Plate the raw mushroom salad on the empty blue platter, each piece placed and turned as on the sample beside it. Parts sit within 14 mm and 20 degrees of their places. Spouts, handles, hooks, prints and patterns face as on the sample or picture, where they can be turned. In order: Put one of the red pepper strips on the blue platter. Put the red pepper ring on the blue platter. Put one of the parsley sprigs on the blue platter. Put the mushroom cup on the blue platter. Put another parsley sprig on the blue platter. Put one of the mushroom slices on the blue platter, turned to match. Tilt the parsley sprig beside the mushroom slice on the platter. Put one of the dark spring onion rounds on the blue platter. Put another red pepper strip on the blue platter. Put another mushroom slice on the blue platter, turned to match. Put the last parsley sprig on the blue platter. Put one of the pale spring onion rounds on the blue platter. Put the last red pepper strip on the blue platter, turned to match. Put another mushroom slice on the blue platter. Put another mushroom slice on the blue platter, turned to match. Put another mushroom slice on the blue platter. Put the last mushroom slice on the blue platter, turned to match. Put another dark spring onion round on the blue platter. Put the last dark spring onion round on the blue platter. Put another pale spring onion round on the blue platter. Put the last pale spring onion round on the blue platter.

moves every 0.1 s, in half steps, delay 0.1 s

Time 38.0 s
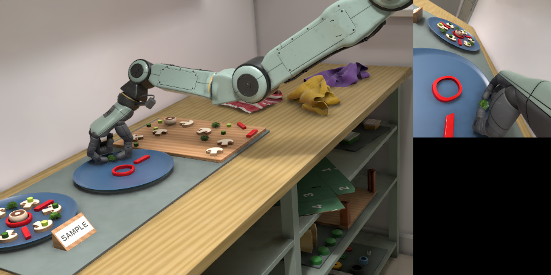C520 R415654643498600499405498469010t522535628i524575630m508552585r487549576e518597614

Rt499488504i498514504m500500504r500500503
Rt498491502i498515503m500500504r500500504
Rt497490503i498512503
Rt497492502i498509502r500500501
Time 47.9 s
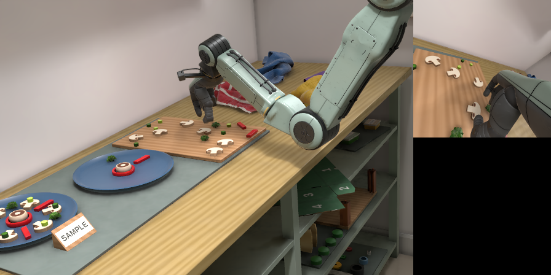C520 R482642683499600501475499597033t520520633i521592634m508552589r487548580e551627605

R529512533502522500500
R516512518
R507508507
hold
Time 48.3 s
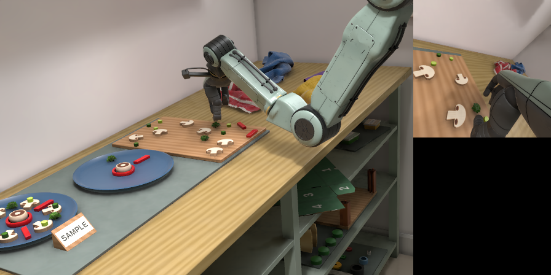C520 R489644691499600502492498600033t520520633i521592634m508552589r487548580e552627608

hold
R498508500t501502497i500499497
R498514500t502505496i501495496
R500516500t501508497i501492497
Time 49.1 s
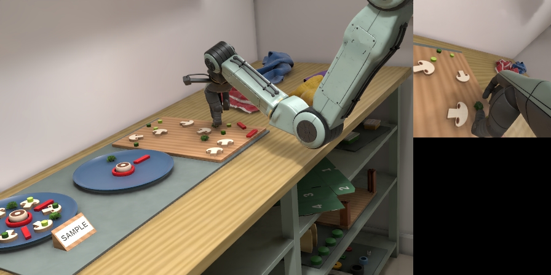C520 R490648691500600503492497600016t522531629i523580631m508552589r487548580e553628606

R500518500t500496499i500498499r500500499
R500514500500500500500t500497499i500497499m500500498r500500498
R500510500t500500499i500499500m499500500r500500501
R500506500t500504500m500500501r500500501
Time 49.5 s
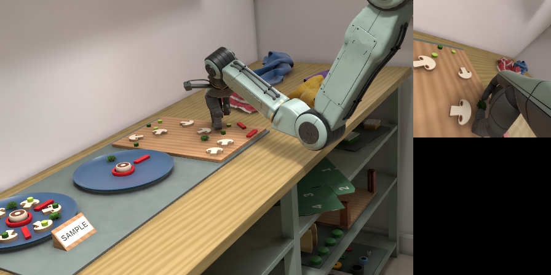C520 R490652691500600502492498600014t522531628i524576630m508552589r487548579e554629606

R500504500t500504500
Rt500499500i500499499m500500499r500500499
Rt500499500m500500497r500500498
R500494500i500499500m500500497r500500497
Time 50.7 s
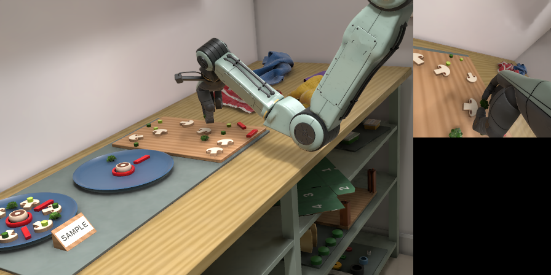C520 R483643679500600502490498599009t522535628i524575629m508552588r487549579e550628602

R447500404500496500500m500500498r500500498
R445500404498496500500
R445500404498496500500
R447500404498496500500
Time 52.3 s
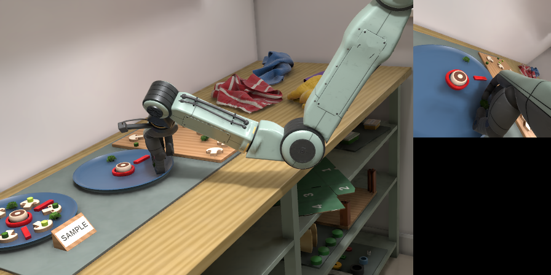C520 R450654621500600502481498598009t522535628i524575630m508552585r487549576e540628579

hold
hold
hold
Rt500497500i500504500m500500501r500500501
Rt500491502i499510500m500500503r500500503
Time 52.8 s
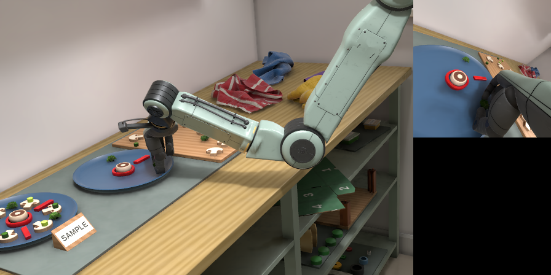C520 R450654621499600502481498598009t522535628i524575630m508552585r487549576e540628579

Rt499489502i498514500m500500504r500500504
Rt499491501
Rt499493501
Rt499495499
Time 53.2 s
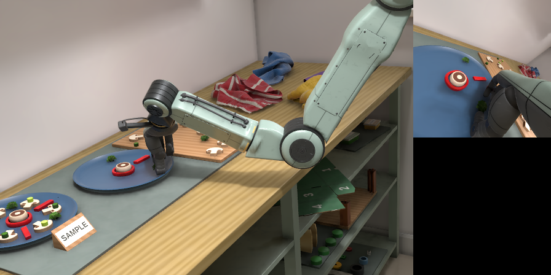C520 R450653621499600502481498598026t522525630i522589630m508552589r487549580e539628579

Rt499496498
hold
Rt500497499
Rt500498500
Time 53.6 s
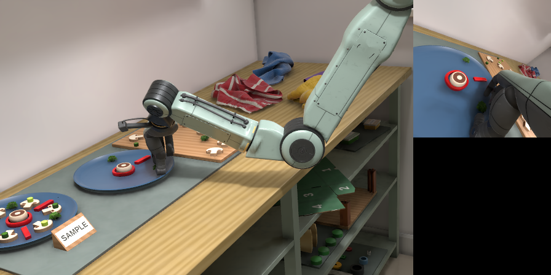C520 R450654621500600502481498598030t522522628i522590630m508552589r487549580e539628579

hold
hold
R500490500t500500501
R504480500t501500500
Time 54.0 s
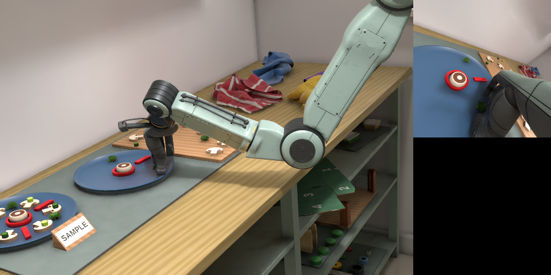C520 R450654621500600502481498598031t522521628i522590630m508552589r487549580e540628579

R515466508500494500500t501501500
R531456515500486500500t500502500
R552464525500476500500
R569478535500468500500
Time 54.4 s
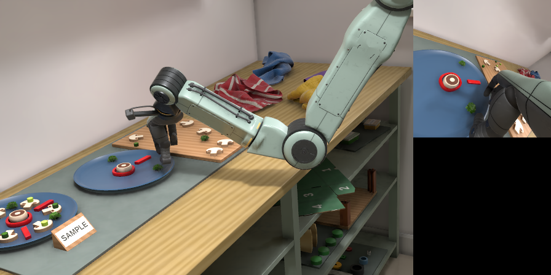C520 R455646623499600502474498596029t522522628i522590630m508552589r487549580e541629580

R577492538500466500500
R579498538500466498500
R579502538500466498500
R577504536500466500500
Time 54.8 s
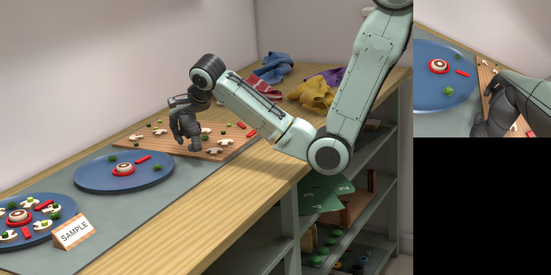C520 R472644631499600502450498586029t522523628i522590630m508552589r487549580e556635582

R569514531500466500500
R556522526500468500500
R534524517500480500500
R515522508
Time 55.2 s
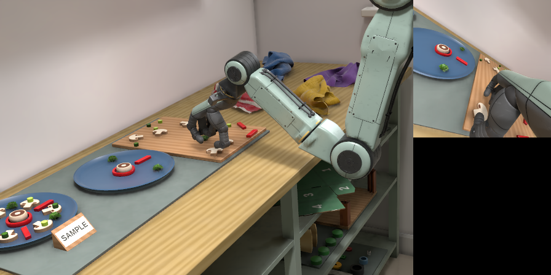C520 R486647638498600502430498571029t522523628i522590630m508552589r487549580e571639583

R504514502
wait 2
R500500500
R500502500t500501500i500498500
R500510500t500505500i501495500
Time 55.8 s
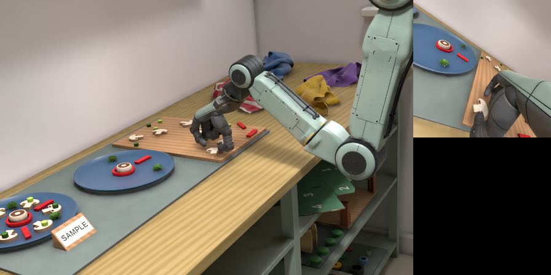C520 R487650638498600502429498571029t522523628i522590630m508552589r487549580e574640582

R500518500t500508500i501492500
R500518500t500510500i501490500
R500512500t500503500i499500500
Rt500499499i500500499m500500498r500500498
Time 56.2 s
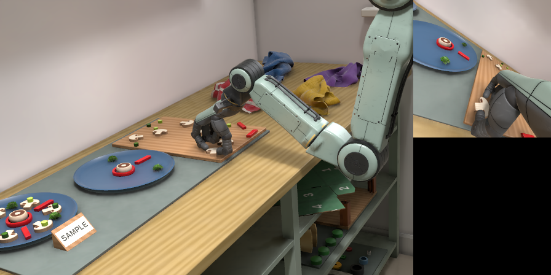C520 R486652638498600502429498571019t522529629i523582630m508552589r487549580e575640581

Rm500500496r500500496
Rt501500500i500497500
Ri500498500m500500496r500500497
Rt500502500m500500496r500500497
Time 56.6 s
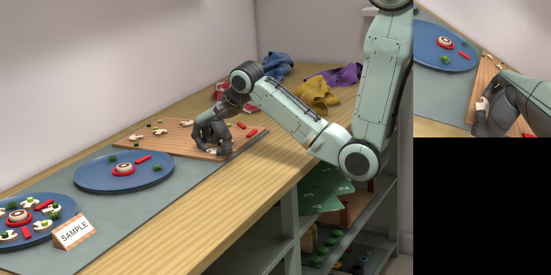C520 R486653638498600502429498571020t522528628i523583629m508552586r487549576e575640581

R500500500i500498500r500501497
R500494500
R498482500m500501499
R492468499500504500500
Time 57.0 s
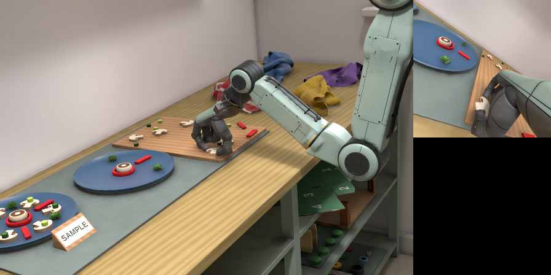C520 R487653638499600502429498571019t522529628i523583630m508552582r487550573e575640581

R482460496500508500500
R468464495500520500500
R456472494500532498500
R451482491500536498500
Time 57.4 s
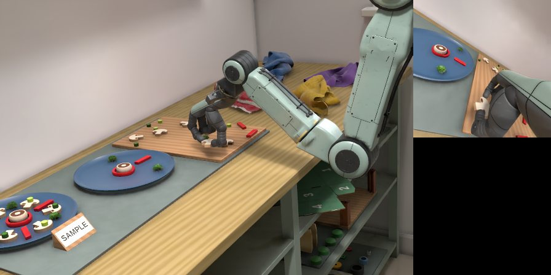C520 R483645638498600502435498576019t522529628i523583630m508553581r487550573e568639583

R447492491500536500500
R447498491500536500500
R446498493500536500500
R446498493500536500500
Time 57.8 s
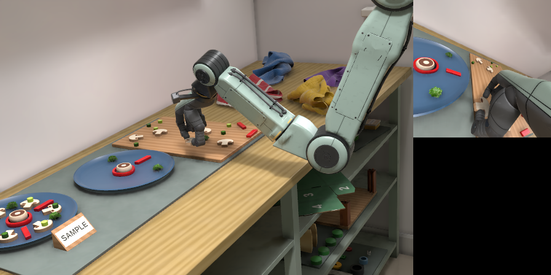C520 R471643636500600502459498591019t522529628i523583630m508553581r487550573e555635584

R447500491500536500500
R447500491502534500500
R447500491502534500500
R449502491500536500500
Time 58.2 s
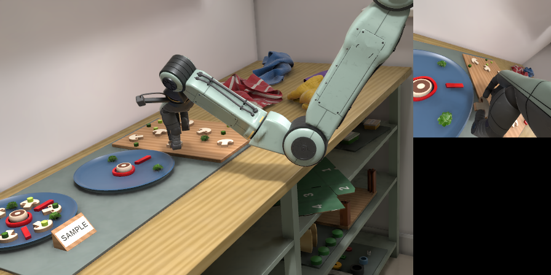C520 R460643634500600502486498599019t522529628i523583630m508553581r487550573e541628584

R449504491500536500500
R450512493500536500500
R454520494500534502500
R472532495500524502500
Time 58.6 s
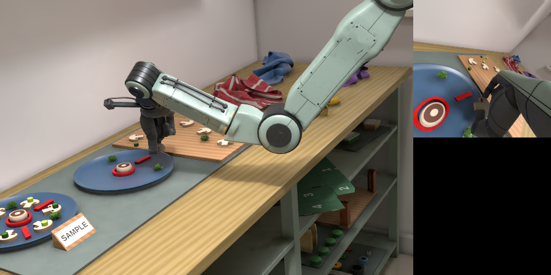C520 R448644632501600502514498599019t522529628i523583630m508553581r487550573e527618584

R488538497500512500500
R498534500500504500500
R500522500
R500512500500500502500
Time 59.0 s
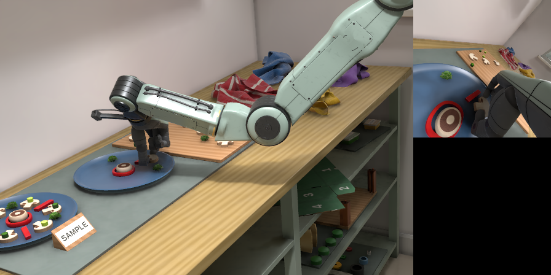C520 R444652632502600502526498597019t522529628i523583630m508553581r487550573e522614584

hold
hold
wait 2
R500502500
Ri500499500
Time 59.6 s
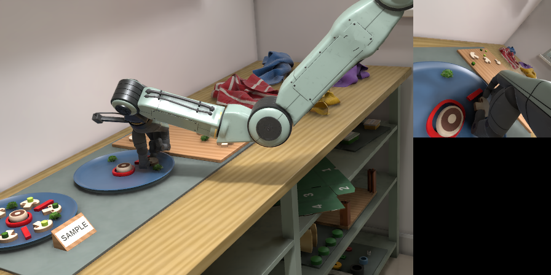C520 R444653632501600502526498597019t522529628i523583630m508553581r487550573e523615584

Rt500499500i500501500
hold
R500498500t500498500i500501500
R500494500i500501500
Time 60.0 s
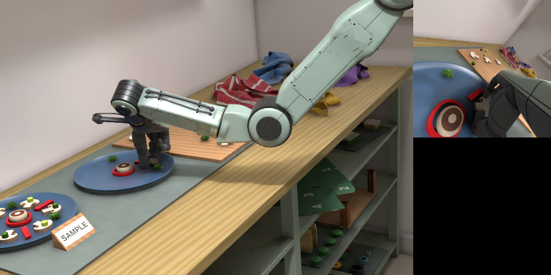C520 R444653632501600502526498597021t522529629i523584631m508553581r487550573e523615584

R500484500t500497500i500503500
R500474500t499495500i499506500m500499504r500499503
R500458496500494500500m500499506r500499505
R503446492500486500500m500500506r500499505
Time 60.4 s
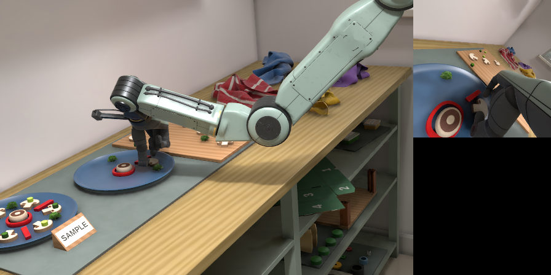C520 R444650632501600502526498597026t522525628i522587631m508553582r487549574e522614584

R508446485500478500500t500499500m500500504r500500503
R508456479500472500500r500500502
R506474484500480498500
R502492496500492498500m500500501
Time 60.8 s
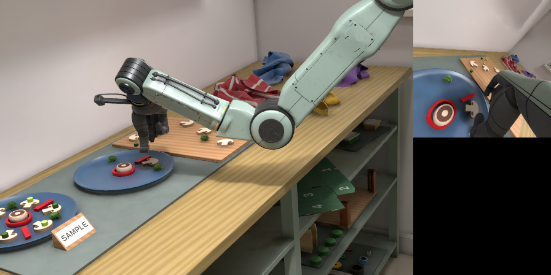C520 R445639629500600502510498599030t522522628i522590631m508552589r487549579e524616583

hold
hold
R500500500
hold
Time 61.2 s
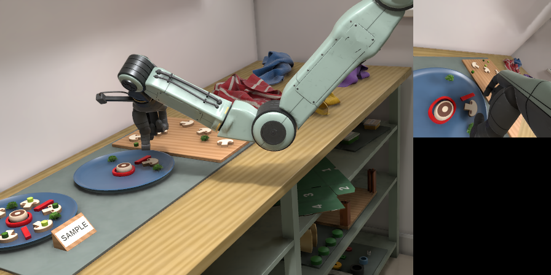C520 R446638628501600502507498600030t522522628i522590631m508552590r487549579e525617583

Rt500500501i500501502
Rt501495510i499508511
Rt501483518i498521518
Rt501472517i498527514
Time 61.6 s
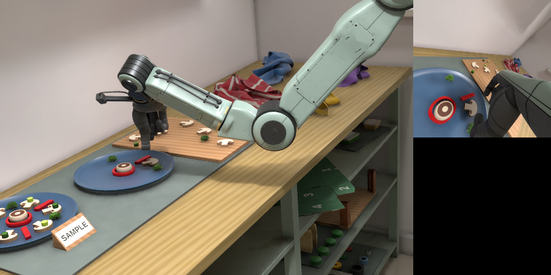C520 R446638628501600502507498600033t522521632i521594636m508552590r487549579e525617583

Rt498473508
Rt498484501
Rt498494499i501505499
Rt499497499
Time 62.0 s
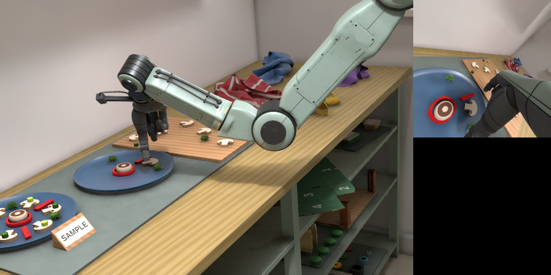C520 R446638628501600502507498600079t521489648i519622649m508552590r487549579e525617583

hold
hold
Rt499500500
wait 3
Rt500506501i499494501
Rt500509501i499491501
Rt500511501i500489501
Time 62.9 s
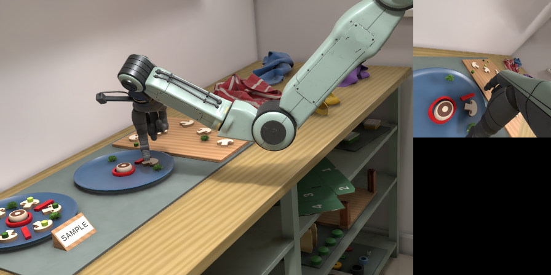C520 R446638628501600502507498600079t520489648i520623649m508552590r487549579e525617583

Rt500510500i500490500
Rt500510500i500490500
Rt500510500i500490500
Rt500511500i500490500
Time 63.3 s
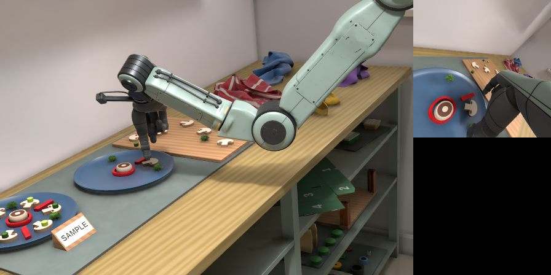C520 R446638628501600502507498600058t520503649i519608650m508552590r487549579e525617583

Rt500511500i500490500
Rt500510500i500490500
Rt500510500i500490500
Rt500509500i500490500
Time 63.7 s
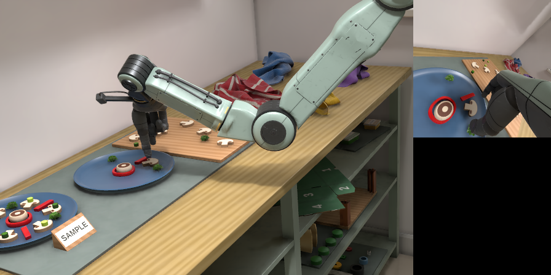C520 R446638628501600502507498600038t520516649i519595650m508552590r487549579e525617583

Rt500509500i500495500
Rt500503500i500496500
Rt500503500
Rt500502499i500496499m500500499
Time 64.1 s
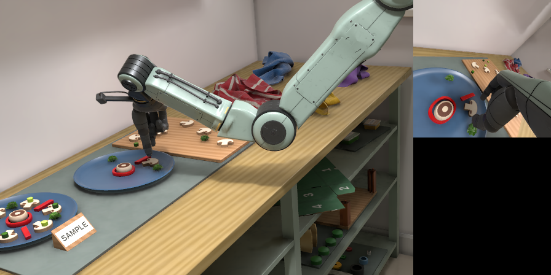C520 R446638628501600502507498600023t520526649i520586650m508552590r487549579e525617583

Rt500501500i500499500m500501500
Rt500501500i500499500
R500500498500492500500t500503500i500497500m500500498r500500498
R503500494500484500500t499500500i500500501m499500500r500500501
R503500492500474500500t500499500i500501500m500500501r500500501
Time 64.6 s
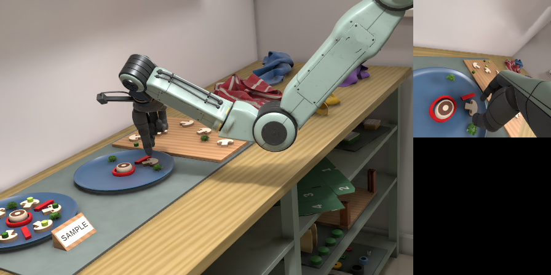C520 R446638628501600502503498600019t520529649i520583650m508553588r487549578e525617582

R503498492500466502500
R503500494500464502500m500500501
R503500494500464500500
R503500494500464500500
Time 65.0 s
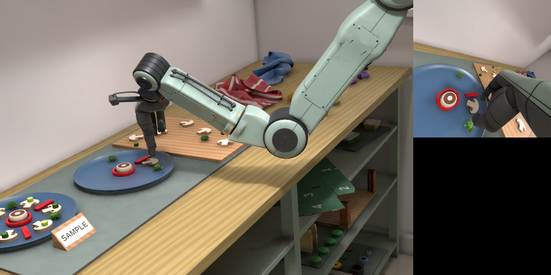C520 R446638626500600502478498597021t520528649i520584650m508552590r487549580e531622582

R503500492500464500500
R503500492500464500500
R503500494500462500500
R503500494500462502500
